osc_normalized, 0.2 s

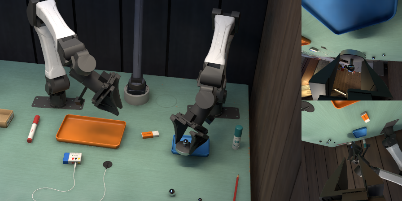R 284 -38 168, 15 83 -54, -98 19 3, 33. L 340 190 74, 48 -49 -73, 68 73 -5, 58. Camera 1489 139 1158, -79 -4 -62, -7 100 2

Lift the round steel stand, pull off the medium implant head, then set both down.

[-0.043, 0.195, 0.047, 0.199, -0.035, 0.231, 0.12, -0.174, -0.160, 0.181, -0.107, -0.121, -0.304, -0.29]
